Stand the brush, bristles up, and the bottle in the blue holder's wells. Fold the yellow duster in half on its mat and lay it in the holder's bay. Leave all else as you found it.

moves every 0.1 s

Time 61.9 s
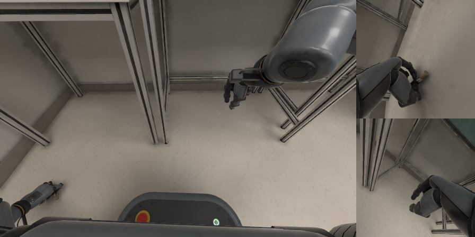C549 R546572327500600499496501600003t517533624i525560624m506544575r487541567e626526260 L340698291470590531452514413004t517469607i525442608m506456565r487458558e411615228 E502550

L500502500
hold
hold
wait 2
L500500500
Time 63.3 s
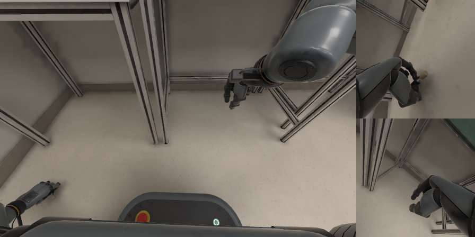C549 R546572327500600499496501600003t517533624i525560624m506544575r487541567e626526260 L340694291471590532452515414005t517470607i525442609m506456568r487458560e412615226 E502550

hold
hold
L500496501500499499500
L500491501500499498500
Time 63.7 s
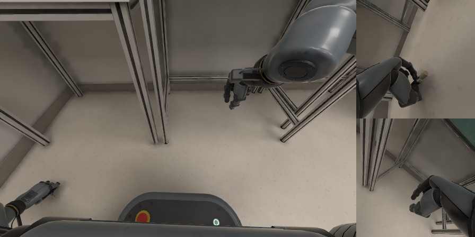C549 R546572327500600499496501600003t517533624i525560624m506544575r487541567e626526260 L340693291472590532453516413005t517470607i525442609m506456568r487458560e412615225 E502550

L501485501500498496500
L502480502500497494500
L503474502500497492500
L504471504499496490500
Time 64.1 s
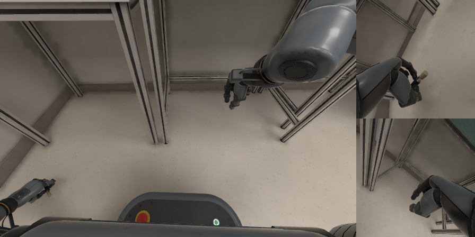C549 R546572327500600499496501600003t517533624i525560624m506544575r487541567e626526260 L342683292480593531458520411005t517470607i525442609m506456568r487458560e413614222 E502550

L507469506499495488500
L509468508498495486500
L511468510497495484500
L513469511497494483500t501496499i500503498
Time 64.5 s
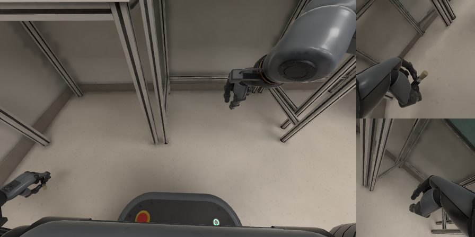C549 R546572327500600499496501600003t517533624i525560624m506544575r487541567e626526260 L347669296498596526471525408005t517470607i525442608m506456568r487458560e412613218 E502550

L515469512497493483500
L515468513497493483500i500504498m500500499r500500499
L514468513497494483500t500495499m500500498
L514469512497494482500r500500498
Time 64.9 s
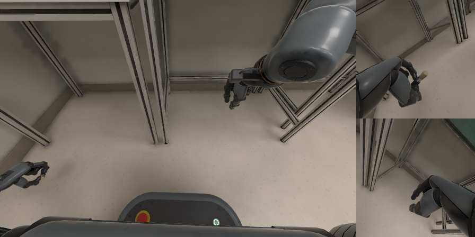C549 R546572327500600499496501600003t517533624i525560624m506544575r487541567e626526260 L355655301521595523488526404004t517469608i525442608m506456567r487458559e411612218 E502550

L515469512497493482500m500500498
L515469512497493483500r500499499
L515469512497493483500
L515469512497494483500
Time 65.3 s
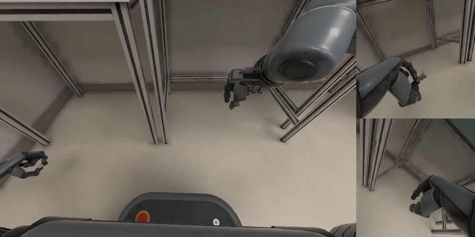C549 R546572327500600499496501600003t517533624i525560624m506544575r487541567e626526260 L362641307543588522505522403004t517469608i525442609m506456565r487458558e409611218 E502550

L516468512497494484500
L517467513496495485500
L518466513496496486500
L519465512496496487500
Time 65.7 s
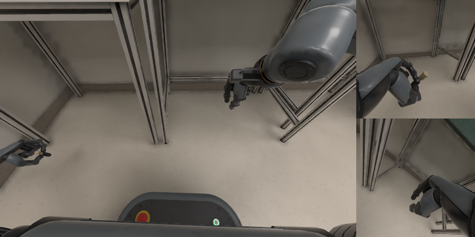C549 R546572327500600499496501600003t517533624i525560624m506544575r487541567e626526260 L371626312560578521516514402004t517469608i525442609m506456565r487458558e407610219 E502550

L520464512495496488500
L520464512495496488500
L520465513495496488500
L520465513495496489500
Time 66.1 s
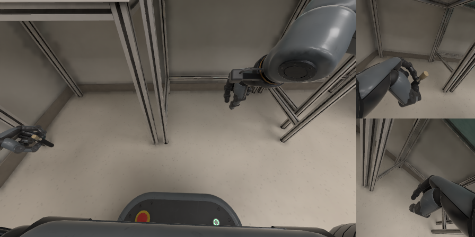C549 R546572327500600499496501600003t517533624i525560624m506544575r487541567e626526260 L380610318571567519524502403004t517469608i525442609m506456565r487458558e405608221 E502550

L521465512496497489500
L521464512496497488500
L520465513495496488500
L520465512495496488500
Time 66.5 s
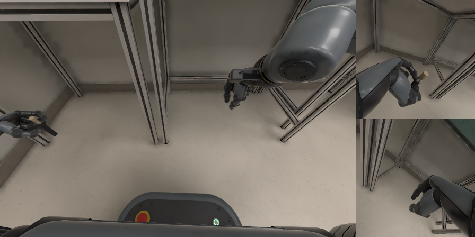C549 R546572327500600499496501600003t517533624i525560624m506544575r487541567e626526260 L390593323581555519528490405004t517469608i525442609m506456565r487458558e402607224 E502550

L518469511496497489500
L515474509497497491500
L511482506498498494500
L506488504499499496500
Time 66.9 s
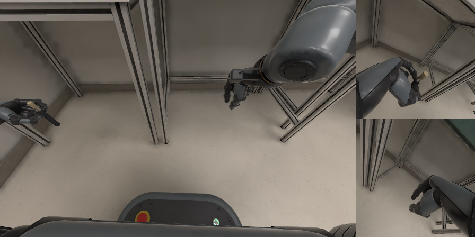C549 R546572327500600499496501600003t517533624i525560624m506544575r487541567e626526260 L396583327587546519530483406004t517469608i525442609m506456565r487458558e399605227 E502550

L503494502t502497499i500504499
Li500503499m500500501r500501501
Lm500500502r500501502
Lm500500503
hold
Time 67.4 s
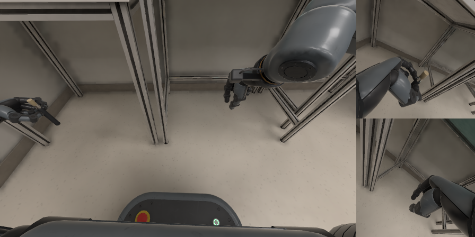C549 R546572327500600499496501600003t517533624i525560624m506544575r487541567e626526260 L396582327587545519530482406004t518469608i525442609m506456567r487458560e399605228 E502550

R500498500 L500499500
R500495500e500495500 L500495500e501496501
R500492500e500491500 L500491500e501492501
R500489500e500488500 L500489500e501489500
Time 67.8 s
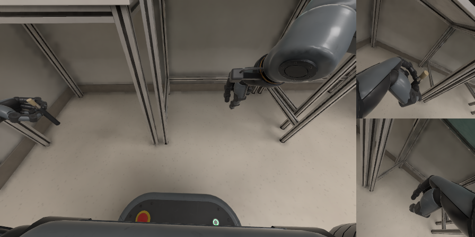C549 R546571327500600499496501600003t517533624i525560624m506544575r487541567e626526260 L396582327587545520530482406004t518469608i525442609m506456568r487458560e399605228 E502550

R500487500e500486500 L500487500e500486499
R500483500e500483500 L500483500e500483499
R500480500e500481500 L500480500e500481500
R500477500e500480500 L500477500e499480501
